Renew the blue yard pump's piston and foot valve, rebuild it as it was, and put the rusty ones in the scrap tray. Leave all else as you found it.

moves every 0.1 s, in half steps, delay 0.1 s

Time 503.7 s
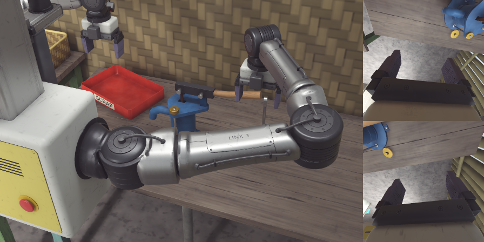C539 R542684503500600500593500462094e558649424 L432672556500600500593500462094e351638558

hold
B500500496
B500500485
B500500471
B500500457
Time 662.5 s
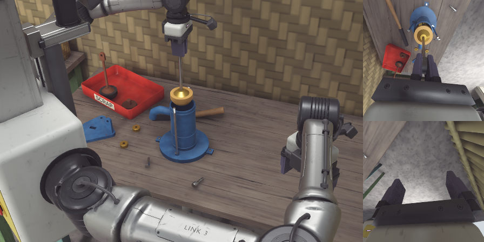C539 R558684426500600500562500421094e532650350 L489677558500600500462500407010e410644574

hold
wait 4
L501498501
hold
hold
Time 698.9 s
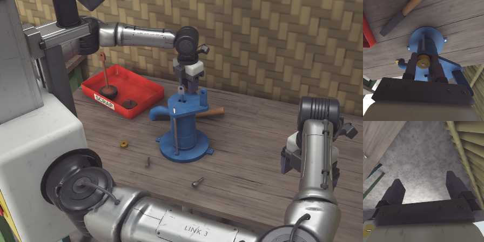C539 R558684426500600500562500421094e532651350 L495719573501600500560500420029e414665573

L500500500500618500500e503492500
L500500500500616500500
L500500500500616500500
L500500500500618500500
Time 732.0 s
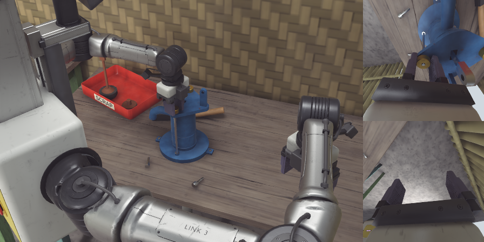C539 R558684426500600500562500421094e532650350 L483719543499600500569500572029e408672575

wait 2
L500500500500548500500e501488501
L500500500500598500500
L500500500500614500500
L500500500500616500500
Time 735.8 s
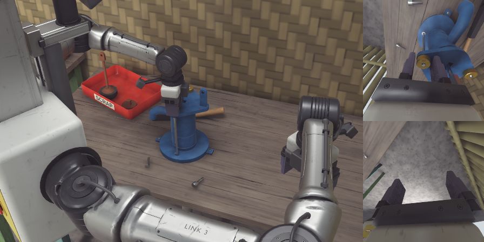C539 R558684426500600500562500421094e532650350 L483719543499600500521500598037e409664575

L500500500500388500500
L500500500500384500500
L500502500501384501500
L500500500500382500500e500498500
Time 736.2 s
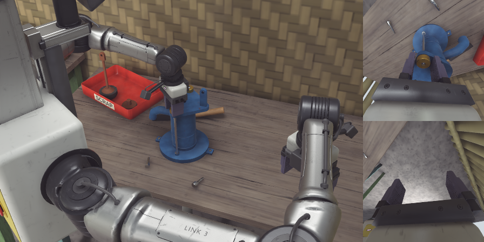C539 R558684426500600500562500421094e532650350 L483719543500600500446500584037e408665575

L501500499500384500500
L500500500500384500500
L500500500500384500500
L500500500500384500500
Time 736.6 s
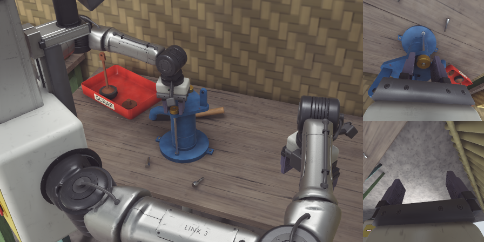C539 R558684426500600500562500421094e532650350 L483719543500600500401500511037e408665575

L500500500500384500500e500498500
L500500500500382500500
L501500501500382500500
L500500500500384500500
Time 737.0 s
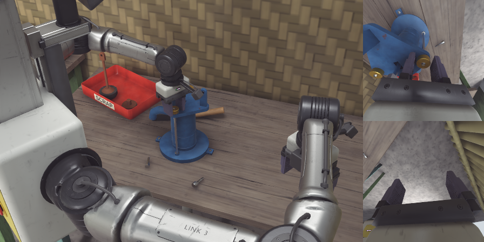C539 R558684426500600500562500421094e532650350 L483719543500600500428500430037e408666575

L500500500500384500500e500504500
L500500500500384500500
L500500500500384500500
L500500500500384500500e501506499
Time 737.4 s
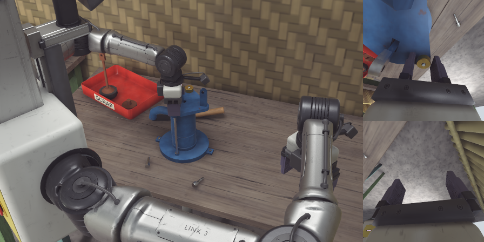C539 R558684426500600500562500421094e532650350 L483719543500600500509500400037e408668575

L500500500500384500500
L500500500500384500500
L500500500500382500500e500504500
L500500500500382500500
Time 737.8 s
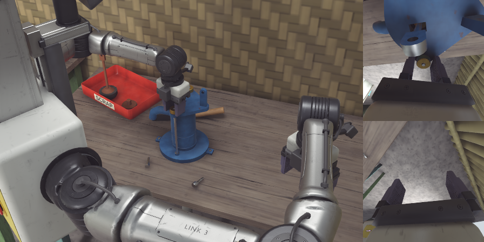C539 R558684426500600500562500421094e532650350 L483719543500600501582500443037e408670575

L499500501500384500500
L499500501500384500500e497506500
L500500500500384500500
L500500500500392500482
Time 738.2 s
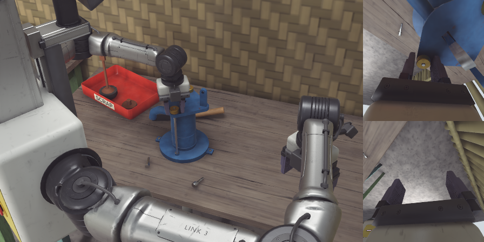C539 R558684426500600500562500421094e532650350 L483719543499600500596500528037e408671575

L499500499500432500500
L500500500501476499500
hold
L500500500500500500500
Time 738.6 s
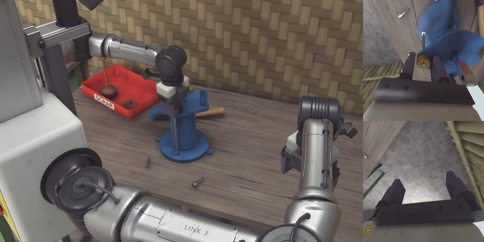C539 R558684426500600500562500421094e532650350 L483719543500600500569500573037e408672575

hold
hold
hold
L500500500500550500500e503492500
L500500500500598500500
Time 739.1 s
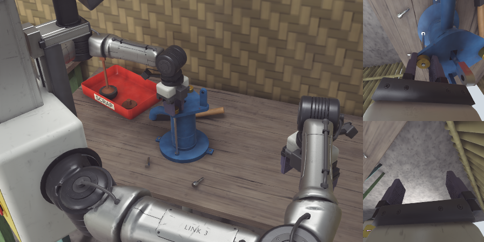C539 R558684426500600500562500421094e532650350 L483719543500600501569500573029e408672575

L500500500500616500500
L500500500500616500500e501486501
L500500500500616500500
L500500500500618500500
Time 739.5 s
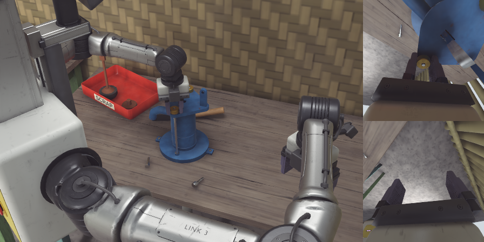C539 R558684426500600500562500421094e532650350 L483719543500600501600500501029e408670575

L500500500500618500500
L500500500500616500500
L500500500500616500500e503490500
L500500500500618500500
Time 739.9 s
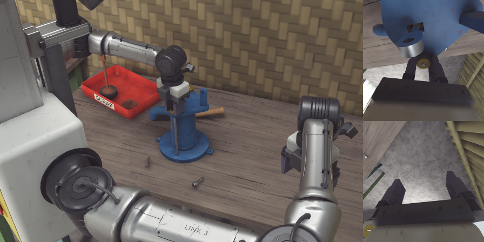C539 R558684426500600500562500421094e532650350 L483719543501600500564500423029e408669575

L500500500501618501500
L500500500501616501500e503492500
L500500500500616500500
L500500500500616500500
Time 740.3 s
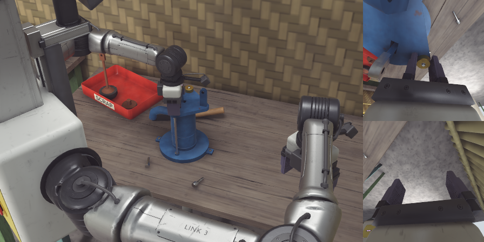C539 R558684426500600500562500421094e532650350 L483719543500600500480500402029e408667575

L500500500500616500500e503490500
L500500500500616500500
L500500500500618500500
L500500500500618500500
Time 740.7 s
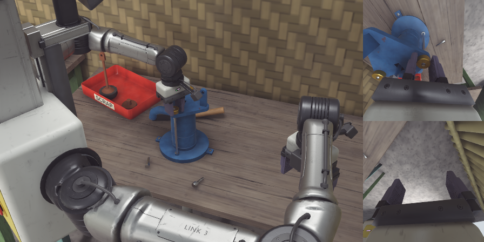C539 R558684426500600500562500421094e532650350 L483720543500600500412500453029e408666575

L500500500500616500500e499490501
L500500500500616500500
L500500500500616500500
L500500500500618500500
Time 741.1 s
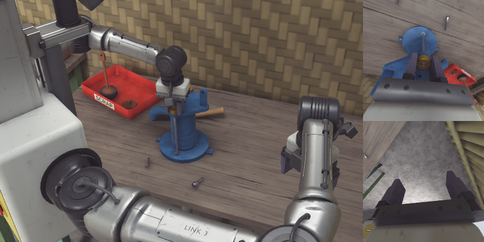C539 R558684426500600500562500421094e532650350 L483720543500600500408500538029e409665575

L500500500500618500500e500494500
L500500500500616500500
L500500500500616500500
L500500500500608500510e499492501
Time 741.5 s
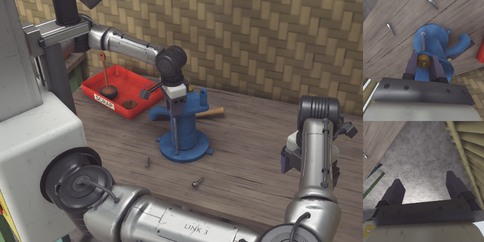C539 R558684426500600500562500421094e532650350 L483720543500600500471500596029e409664575

L500500500500568500508
hold
hold
hold
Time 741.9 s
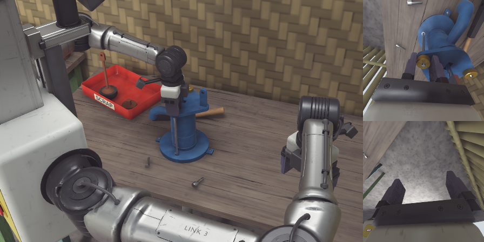C539 R558684426500600500562500421094e532650350 L483720543500600500523500597035e409663575

hold
L500500500500492500500
L500500500500456500500
L500500500500416500500
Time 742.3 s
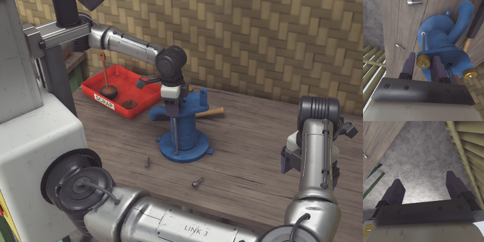C539 R558684426500600500562500421094e532650350 L483720543500600500521500598037e409663575

L500500500500398500500
L500500500500394500500e500500500
L500500500500394500500
L500500500500394500500
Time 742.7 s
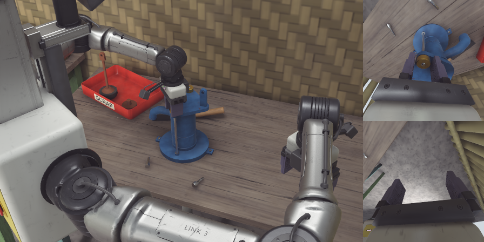C539 R558684426500600500562500421094e532650350 L483720543500600500452500588037e408664575

L500502500500396500500
L501500499500396500500e500502500
L501500499500394500500
L501500501500394500500
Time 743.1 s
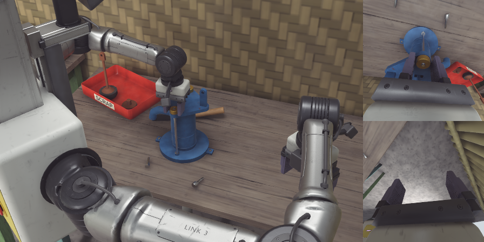C539 R558684426500600500562500421094e532650350 L483720543500600500404500527037e408665575

L500500500500396500500e500500500
L500500500500396500500
L500500500500394500500
L500500500500394500500
